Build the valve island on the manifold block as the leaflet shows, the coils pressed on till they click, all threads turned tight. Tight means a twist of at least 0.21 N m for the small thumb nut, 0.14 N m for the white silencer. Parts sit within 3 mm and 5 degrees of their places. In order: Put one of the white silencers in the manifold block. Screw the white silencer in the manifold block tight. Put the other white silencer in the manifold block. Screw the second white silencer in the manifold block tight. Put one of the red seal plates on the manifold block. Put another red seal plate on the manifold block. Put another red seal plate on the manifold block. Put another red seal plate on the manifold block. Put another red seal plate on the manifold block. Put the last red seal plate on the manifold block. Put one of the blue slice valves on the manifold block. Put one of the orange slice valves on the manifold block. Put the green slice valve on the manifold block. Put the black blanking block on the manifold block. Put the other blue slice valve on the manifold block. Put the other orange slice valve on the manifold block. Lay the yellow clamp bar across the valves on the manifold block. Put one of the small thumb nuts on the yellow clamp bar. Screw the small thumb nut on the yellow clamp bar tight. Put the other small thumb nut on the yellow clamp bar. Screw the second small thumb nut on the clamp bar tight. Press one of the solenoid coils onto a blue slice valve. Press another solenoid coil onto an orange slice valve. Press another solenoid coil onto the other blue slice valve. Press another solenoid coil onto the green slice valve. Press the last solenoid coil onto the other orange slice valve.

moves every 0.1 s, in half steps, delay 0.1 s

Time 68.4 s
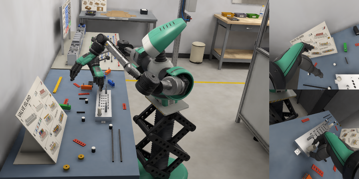C526 R454704679500600499543499410014t511526624i520565626m506545570r490542562l479540556e488658768 L440647591500600500591500541096t515512623i521394624m504394625r487393622l472396602e524637556

Rt498510500i503491499
Rt508514498i495486496
Rt513516497i491482494
Rt514509498i492485494
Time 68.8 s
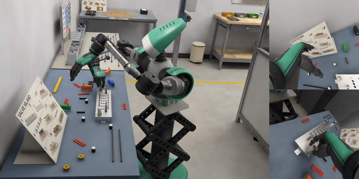C526 R454704679500600499543499410000t504537624i529557626m506545570r490542562l479540556e488658768 L440647591500600500591500541096t515512623i521394624m504394625r487393622l472396602e525637556

Ri493486494
Rt514510497
Rt513512496i494485493
Rt513514495i494484493
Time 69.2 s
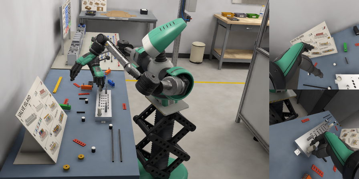C526 R454704679500600499543499410002t507534625i526559626m506545570r490542562l479540556e488658768 L440647591500600500591500541096t515512623i521394624m504394625r487393622l472396602e525637556

Rt512515494
Rt512516494i496482493
Rt511518493i497481492
Ri498481493
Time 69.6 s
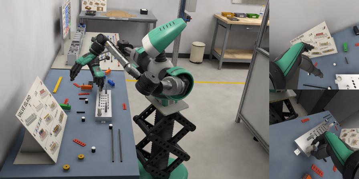C526 R454704679500600499543499410006t512532624i521561626m506545570r490542562l479540556e488658768 L440647591500600500591500541096t515512623i521394624m504394625r487393622l472396602e525637556

Rt503499500i496500500
Rt502496500i498503500
Rt501495500i498504499
Rt498496500i502502499
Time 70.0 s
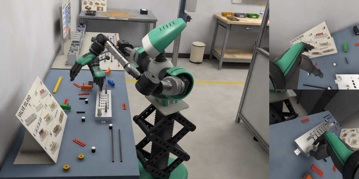C526 R454704679500600499543499410010t516530624i515563627m506545570r490542562l479540556e488658768 L440647591500600500591500541096t515512623i521394624m504394625r487393622l472396602e524637556

Rt491499500i508500500
Rt486504500i512496500
Rt486507500i512493500
Rt494508499i506492499
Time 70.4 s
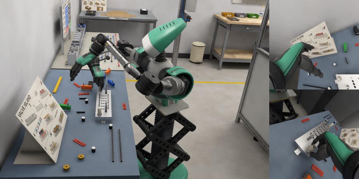C526 R454704679500600499543499410013t508527624i523564626m506545570r490542562l479540556e489658768 L440647591500600500591500541096t515512623i521394624m504394625r487393622l472396602e524637556

Rt505512499i498488498
Rt512516498i492484495
R500500500t512515497i491482493
Rt514509498i493486494
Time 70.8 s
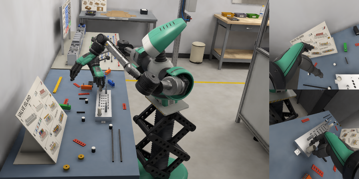C526 R454704679500600499543499410000t504537624i528557626m506545570r490542562l479540556e488658768 L440647591500600500591500541096t515512623i521394624m504394625r487393622l472396602e525637556

Rt514510497
Ri494485494
Rt514513496i494484493
Rt513514495
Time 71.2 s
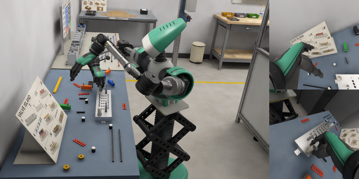C526 R454704679500600499544499410002t507535624i526558626m506545570r490542562l479540556e488658768 L440647591500600500591500541096t515512623i521394624m504394625r487393622l472396602e525637556

Rt513516494i494483492
Rt512517493
hold
Rt508519493i502481493
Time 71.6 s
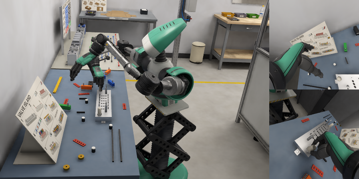C526 R454704679500600499544499410007t513532624i517561626m506545570r490542562l479540556e488658768 L440647591500600500591500541096t515512623i521394624m504394625r487393622l472396602e525637556

Rt501497500i499502500
Rt500494500i499504500
Rt499495500i500504500
Rt494497500i506501500
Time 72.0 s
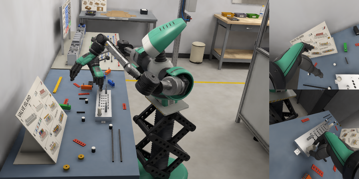C526 R454704679500600499543499410011t516529624i515564626m506545570r490542562l479540556e488658768 L440647591500600500591500541096t515512623i521394624m504394625r487393622l472396602e524637556

Rt488502500i511498500
Rt486506500i513494500
Rt490508500i508493500
Rt500510499i501490498
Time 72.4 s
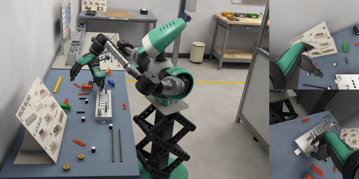C526 R454704679500600499543499410011t505528624i526563626m506545570r490542562l479540556e488658768 L440647591500600500591500541096t515512623i521394624m504394625r487393622l472396602e525637556

Rt509514498i494485495
Rt513516497i491482494
Rt514509499i493486495
Rt514510498i494486494
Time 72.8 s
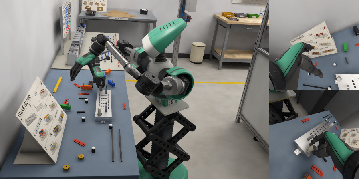C526 R454704679500600499543499410000t504537624i528557626m506545570r490542562l479540556e488658768 L440647591500600500591500541096t515512623i521394624m504394625r487393622l472396602e525637556

Rt514511497i494486494
Rt513512496i493485493
Rt513513495
Rt511514494i495483492
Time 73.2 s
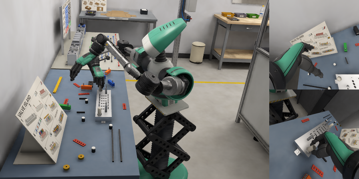C526 R454704679500600499544499410003t509535625i524560626m506545570r490542562l479540556e488658768 L440647591500600500591500541096t515512623i521394624m504394625r487393622l472396602e525637556

Rt511516494
Ri498481493
Rt507518493
Rt501498500i499500500
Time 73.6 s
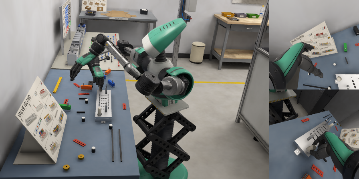C526 R454704679500600499543499410006t516532624i516562626m506545570r490542562l479540556e488658768 L440647591500600500591500541096t515512623i521394624m504394625r487393622l472396602e525637556

Rt500495500i500503500
Rt500495500i500504500
Rt496497499i504502499
Rt490500500i509499500
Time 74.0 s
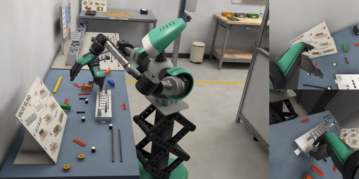C526 R454704679500600499543499410012t517528624i515565626m506545570r490542562l479540556e488658768 L440647591500600500591500541096t515512623i521394624m504394625r487393622l472396602e524637556

Rt486504500i513496500
Rt487507500i511494500
Rt496509500i504492499
Rt506513499i496487497
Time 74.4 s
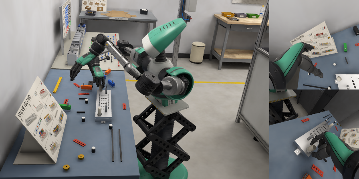C526 R454704679500600499543499410009t503530624i529562626m506545570r490542562l479540556e488658768 L440647591500600500591500541096t515512623i521394624m504394625r487393622l472396602e525637556

Rt513516497i492483494
Rt514510498i492485495
Rt513508498
hold
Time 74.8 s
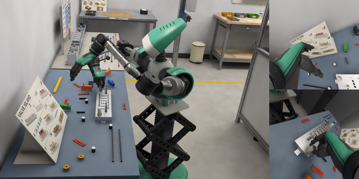C526 R454704679500600499543499410000t505538624i527557626m506545570r490542562l479540556e488658768 L440647591500600500591500541096t515512623i521394624m504394625r487393622l472396602e525637556

Rt512511496i494485493
Rt512513495i494484492
Rt512514494i495483492
Rt512516494i497482493
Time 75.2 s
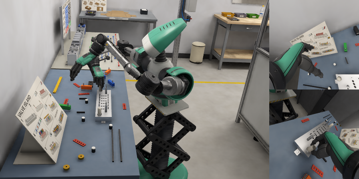C526 R454704679500600499544499410004t509533624i522560626m506545570r490542562l479540556e488658768 L440647591500600500591500541096t515512623i521394624m504394625r487393622l472396602e525637556

Ri498481493
Rt509518493
Rt503499500i498500500
R501500501t502496500i500502500
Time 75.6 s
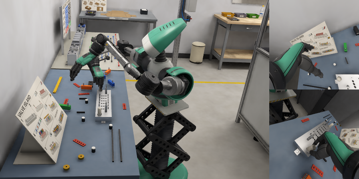C526 R454704679500600499543499410007t515531624i515562626m506545570r490542562l479540556e488658768 L440647591500600500591500541096t515512623i521394624m504394625r487393622l472396602e525637556

Rt501495500i500504500
Rt499496499i502503499
Rt492499500i507501500
Rt487503500i512497500
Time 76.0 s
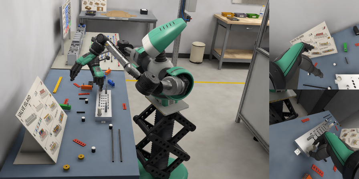C526 R454704679500600499543499410014t517527624i516565626m506545570r490542562l479540556e488658768 L440647591500600500591500541096t515512623i521394624m504394625r487393622l472396602e524637556

Rt486507500i512493500
Rt492508499i507492499
Rt502511499i499489498
Rt510515498i493485495
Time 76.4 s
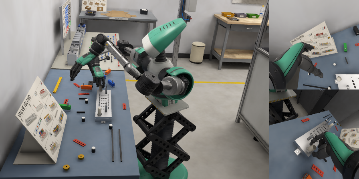C526 R454704679500600499543499410006t501532624i530560626m506545570r490542562l479540556e488658768 L440647591500600500591500541096t515512623i521394624m504394625r487393622l472396602e525637556

Rt513516497i491482493
Rt514509499i493486495
Rt514509498
Rt514510497i494485494
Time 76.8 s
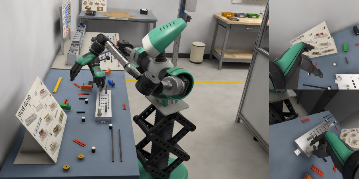C526 R454704679500600499543499410000t505537624i527558626m506545570r490542562l479540556e488658768 L440647591500600500591500541096t515512623i521394624m504394625r487393622l472396602e525637556

Rt513512496i493484493
Rt513513495i493483492
Rt513515494
Ri497482492
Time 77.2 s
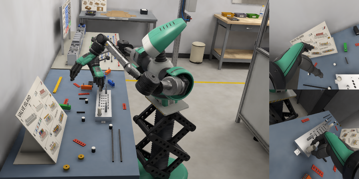C526 R454704679500600499544499410005t509533624i522560626m506545570r490542562l479540556e488658768 L440647591500600500591500541096t515512623i521394624m504394625r487393622l472396602e525637556

Rt510518493i498481493
hold
Rt502498500i498501500
Rt501495500i500504500
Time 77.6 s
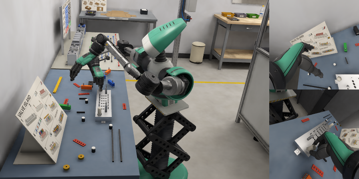C526 R454704679500600499544499410007t516531624i515562626m506545570r490542562l479540556e488658768 L440647591500600500591500541096t515512623i521394624m504394625r487393622l472396602e524637556

Rt499495500
Rt495497500i505502500
Rt489501500i510498500
Rt486505500i513495500
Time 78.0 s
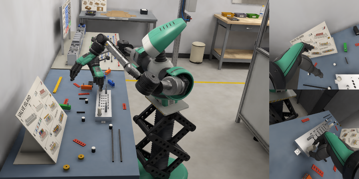C526 R454704679500600499543499410014t515527624i517565626m506545570r490542562l479540556e488658768 L440647591500600500591500541096t515512623i521394624m504394625r487393622l472396602e525637556

Rt489507500i510493500
Rt498509499i503491498
Rt508514498i495486496
Rt513516497i491482494
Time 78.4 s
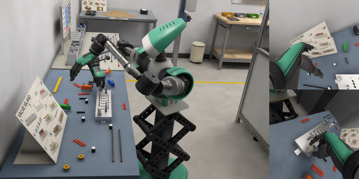C526 R454704679500600499543499410004t502533624i530559626m506545570r490542562l479540556e488658768 L440647591500600500591500541096t515512623i521394624m504394625r487393622l472396602e525637556

Rt514509499i492486495
hold
Rt513511497
Rt513512496i494485493
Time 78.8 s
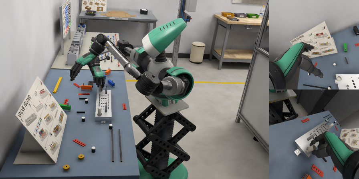C526 R454704679500600499543499410002t507535625i527558626m506545570r490542562l479540556e488658768 L440647591500600500591500541096t515512623i521394624m504394625r487393622l472396602e525637556

Rt512514495i493484493
Rt512515494i494483492
Rt511517493i496482492
hold
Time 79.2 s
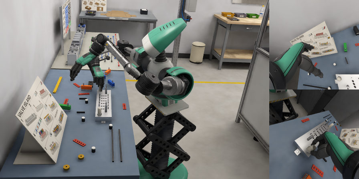C526 R454704679500600499544499410006t512532625i520561626m506545570r490542562l479540556e488658768 L440647591500600500591500541096t515512623i521394624m504394625r487393622l472396602e525637556

Ri499481493
Rt502499500i497500500
Rt501496500i498503500
Rt500495500i499504500
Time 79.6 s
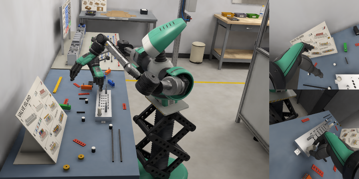C526 R454704679500600499544499410008t517531624i515562626m506545570r490542562l479540556e488658768 L440647591500600500591500541096t515512623i521394624m504394625r487393622l472396602e525637556

Rt497496499i502502499
Rt491499500i508500500
Rt487504500i513496500
Rt487507500i513494500
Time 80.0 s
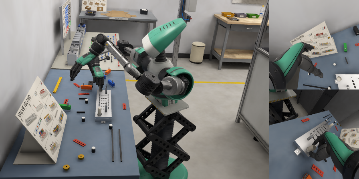C526 R454704679500600499543499410014t513526624i518565626m506545570r490542562l479540556e488658768 L440647591500600500591500541096t515512623i521394624m504394625r487393622l472396602e525637556

Rt494509500i506492499
Rt504512499i498488497
Rt512516498i492484495
R500500500t512515497i491482494
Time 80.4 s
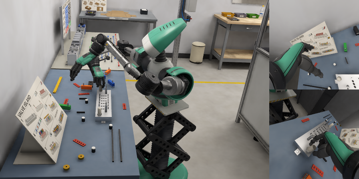C526 R454704679500600499543499410001t503536624i530557625m506545570r490542562l479540556e488658768 L440647591500600500591500541096t515512623i521394624m504394625r487393622l472396602e525637556

Rt513509498i492486495
Rt514510497i493486494
hold
Rt513513495i494485493
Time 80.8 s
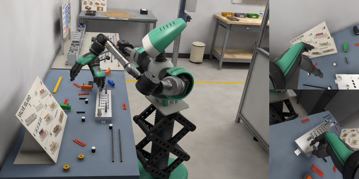C526 R454704679500600499544499410002t506535625i526558626m506545570r490542562l479540556e488658768 L440647591500600500591500541096t515512623i521394624m504394625r487393622l472396602e525637556

Rt513515494i494484492
Rt512516494
Rt511518493i498482493
hold
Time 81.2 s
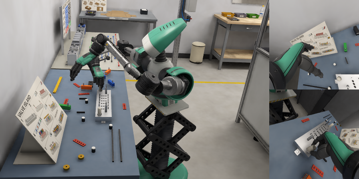C526 R454704679500600499544499410007t513531624i519561626m506545570r490542562l479540556e488658768 L440647591500600500591500541096t515512623i521394624m504394625r487393622l472396602e525637556

Rt507519493
Rt500497500i498502500
Rt500494500i499504500
Rt498495500i500504500
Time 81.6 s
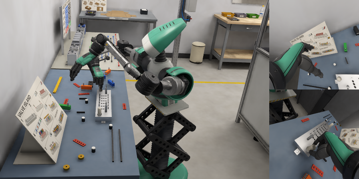C526 R454704679500600499543499410008t517531624i516562626m506545570r490542562l479540556e488658768 L440647591500600500591500541096t515512623i521394624m504394625r487393622l472396602e524637556

Rt493498500i505502500
Rt487502500i511498500
R500500500t486506500i513494500
Rt491508500i509493500
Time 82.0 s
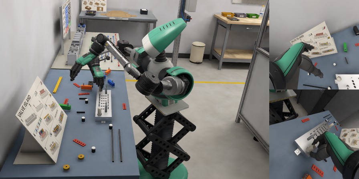C526 R454704679500600499543499410014t510527624i521565626m506545570r490542562l479540556e488658768 L440647591500600500591500541096t515512623i521394624m504394625r487393622l472396602e525637556

Rt500510499i501490498
Rt509514498i494485496
Rt513516497i491482494
Rt514509499i493486495
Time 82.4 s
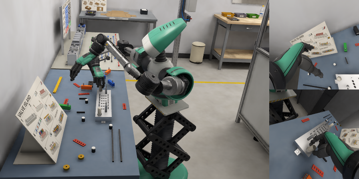C526 R454704679500600499543499410000t504537624i529557626m506545570r490542562l479540556e488658768 L440647591500600500591500541096t515512623i521394624m504394625r487393622l472396602e525637556

Rt514510498i494486494
Rt514511497i494486494
Rt513512496i493485493
Rt513514495
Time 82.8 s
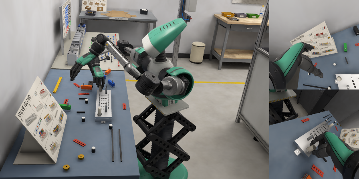C526 R454704679500600499543499410002t507535625i526558627m506545570r490542562l479540556e488658768 L440647591500600500591500541096t515512623i521394624m504394625r487393622l472396602e525637556

Rt513516494
Rt511517493i497482492
Rt510518493i498481492
hold
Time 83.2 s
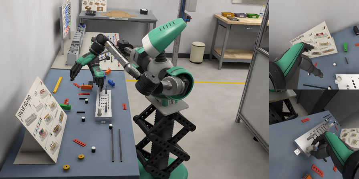C526 R454704679500600499543499410006t513532624i519561626m506545570r490542562l479540556e488658768 L440647591500600500591500541096t515512623i521394624m504394625r487393622l472396602e525637556

Rt502498500i498500500
Rt501495500i498503500
Rt501495500i499504500
Rt497497500i504502500
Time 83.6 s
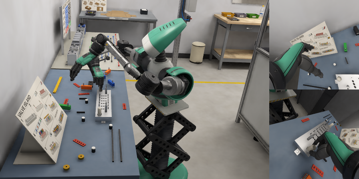C526 R454704679500600499544499410010t516529624i515563626m506545570r490542562l479540556e488658768 L440647591500600500591500541096t515512623i521394624m504394625r487393622l472396602e525637556

Rt490500500i509499500
Rt486504500i513495500
Rt487507500i511494500
Rt496509500i504492499
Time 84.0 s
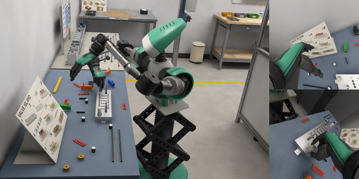C526 R454704679500600499543499410012t507527624i524564626m506545570r490542562l479540556e489658768 L440647591500600500591500541096t515512623i521394624m504394625r487393622l472396602e525637556

Rt506513499i496487497
Rt513516497i492483494
Rt514510498
Rt514509498i493486494
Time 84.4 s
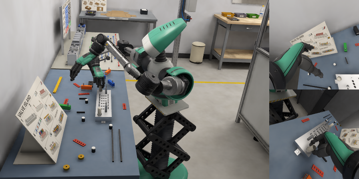C526 R454704679500600499543499410000t504537624i528557626m506545570r490542562l479540556e488658768 L440647591500600500591500541096t515512623i521394624m504394625r487393622l472396602e525637556

Rt513510497
Rt513511496i492485493
Rt513513495
Rt513515494
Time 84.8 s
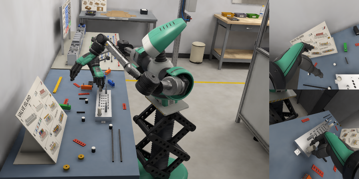C526 R454704679500600499544499410003t507534624i525559626m506545570r490542562l479540556e488658768 L440647591500600500591500541096t515512623i521394624m504394625r487393622l472396602e525637556

Rt512517494i496482493
hold
Rt509518493
Rt502499499i499500499
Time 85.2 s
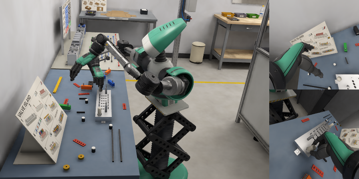C526 R454704679500600499544499410007t514531625i517561626m506545570r490542562l479540556e488658768 L440647591500600500591500541096t515512623i521394624m504394625r487393622l472396602e525637556

Rt501497499i499502499
Rt501495500i500504500
Rt498496500i501503500
Rt492499500i507501500
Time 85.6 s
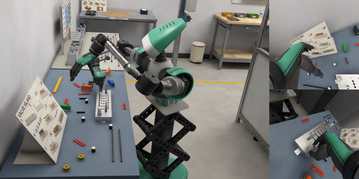C526 R454704679500600499543499410012t517528624i515564626m506545570r490542562l479540556e488658768 L440647591500600500591500541096t515512623i521394624m504394625r487393622l472396602e524637556

Rt487503500i512497500
Rt487507500i513494500
Rt492508500i507492499
Rt502511500i499489498
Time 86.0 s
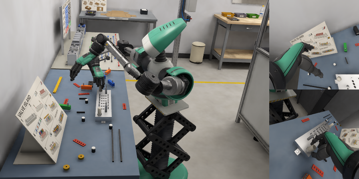C526 R454704679500600499543499410010t504529624i527563626m506545570r490542562l479540556e489658768 L440647591500600500591500541096t515512623i521394624m504394625r487393622l472396602e525637556

Rt510515498i493485495
Rt513516497i491482494
Rt513508498i493486495
hold
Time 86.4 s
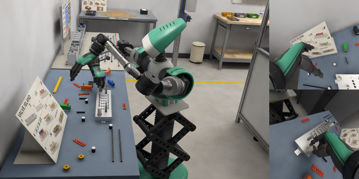C526 R454704679500600499544499410000t505539624i527557626m506545570r490542562l479540556e488658768 L440647591500600500591500541096t515512623i521394624m504394625r487393622l472396602e525637556

Rt514509497i495486494
Rt513511496i494485493
Rt513513495
Rt512515494i495483492
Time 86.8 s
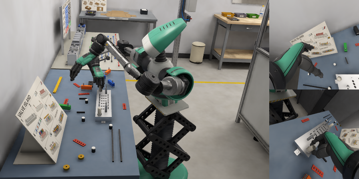C526 R454704679500600499544499410003t508534624i524559626m506545570r490542562l479540556e488658768 L440647591500600500591500541096t515512623i521394624m504394625r487393622l472396602e525637556

hold
Rt510518494i498481493
Rt509518493
Rt504497500i498501500
